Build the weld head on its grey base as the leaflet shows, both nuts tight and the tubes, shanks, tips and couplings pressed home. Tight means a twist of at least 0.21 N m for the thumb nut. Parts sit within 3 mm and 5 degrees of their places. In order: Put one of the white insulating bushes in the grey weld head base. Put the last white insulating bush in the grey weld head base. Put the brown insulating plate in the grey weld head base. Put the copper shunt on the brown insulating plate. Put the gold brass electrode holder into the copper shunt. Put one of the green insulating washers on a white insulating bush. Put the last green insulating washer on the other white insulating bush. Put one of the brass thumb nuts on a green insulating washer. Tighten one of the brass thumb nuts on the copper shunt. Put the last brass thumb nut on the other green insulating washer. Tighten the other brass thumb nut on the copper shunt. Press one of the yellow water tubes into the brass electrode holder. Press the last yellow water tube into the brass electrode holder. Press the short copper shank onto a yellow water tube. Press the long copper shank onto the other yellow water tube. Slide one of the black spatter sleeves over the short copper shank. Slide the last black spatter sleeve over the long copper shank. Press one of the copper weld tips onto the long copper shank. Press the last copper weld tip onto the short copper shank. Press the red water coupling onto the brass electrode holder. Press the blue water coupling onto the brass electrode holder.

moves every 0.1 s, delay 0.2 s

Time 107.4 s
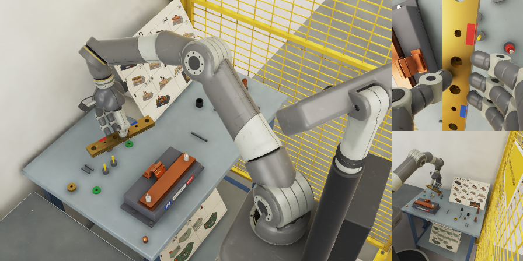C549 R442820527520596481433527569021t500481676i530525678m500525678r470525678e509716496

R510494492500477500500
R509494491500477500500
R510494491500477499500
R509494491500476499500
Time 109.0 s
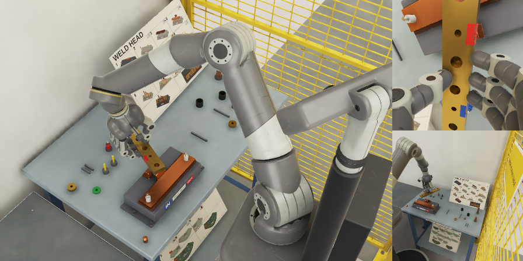C549 R458818513522596517423528442021t500481676i530525678m500525678r470525678e523695483

R510495491500477500500
R511496491500477500500
R510497492500477500500
R511497492500477499500
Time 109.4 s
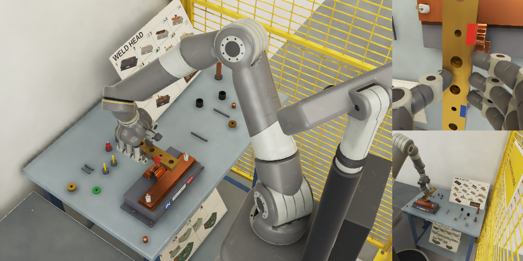C549 R463818510514596524450528418021t500481676i530525678m500525678r470525678e530689479

R510496492500478499500
R506496495500487500500
R502496498
hold
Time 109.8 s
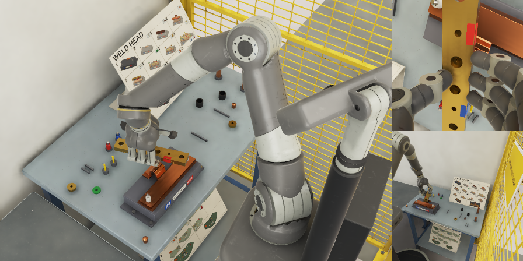C549 R467818507506596527481528406021t500481676i530525678m500525678r470525678e535685475

hold
R506496495501490500500
R510497492501480500500e515493493
R512497491500477500500e517494492
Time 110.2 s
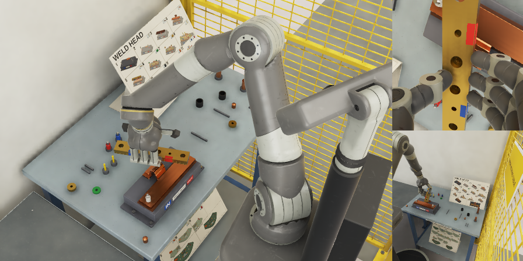C549 R467819507505596527483528405021t500481676i530525678m500525678r470525678e536684474

R511497493500476500500
R511498492500476500500
R511498491500477500500
R511498492500477500500
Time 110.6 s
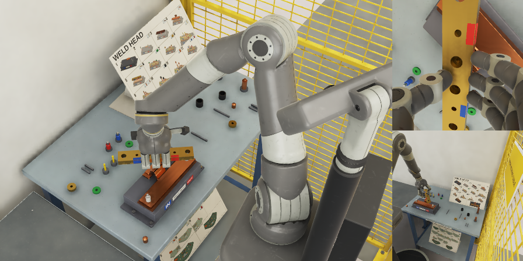C549 R472819503494596527519528406021t500481676i530525678m500525678r470525678e544681470

R511499493501476500500
R511500493501476499500
R511500492500478499500
R509501493500480500500
